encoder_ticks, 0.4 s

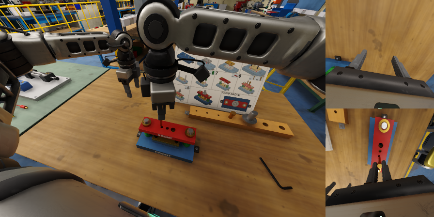R joints 101 -3 -83 95 101 -95 -16, 316 99 170, 0 0 -100, -91 -42 0, 12. L joints 101 55 -103 91 -84 86 -51, 481 300 93, 0 0 -100, 100 5 0, 72. Torso joints 415. Base. Head 19 46. Camera 116 26 410, 66 22 -72, 32 -95 0
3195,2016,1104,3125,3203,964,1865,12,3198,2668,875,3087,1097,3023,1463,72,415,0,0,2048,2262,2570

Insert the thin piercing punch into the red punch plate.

3183,2013,1092,3122,3194,968,1861,0,3198,2668,875,3087,1097,3023,1463,72,415,0,0,2048,2263,2569
